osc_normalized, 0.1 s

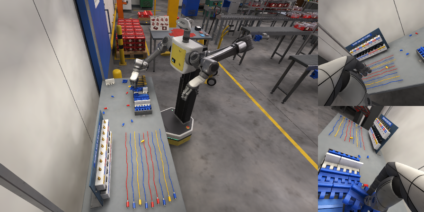R 575 -30 155, 2 1 -100, 77 63 2, 0, tips 17 39 134, 18 58 135, 7 48 68, -11 47 60. L 405 540 403, 0 0 -100, -100 0 0, 104, tips 9 10 133, 25 -112 135, 6 -113 135, -11 -113 131. Base. Camera 1055 1142 1066, -41 -61 -68, -86 51 5

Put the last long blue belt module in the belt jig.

[-0.062, 0.030, 0.003, -0.001, 0.000, 0.125, 0.99, 0.000, 0.000, 0.000, 0.000, 0.000, 0.000, 0.000, 0.000, 0.000, 0.000, 0.000, 0.000, 0.000, 0.000, 0.000, 0.000, 0.000, 0.000, -1.00, 0.000, 0.000, 0.000, 0.000, 0.000, 0.000, 0.000, 0.000, 0.000, 0.000, 0.000, 0.000, 0.000, 0.000, 0.000]
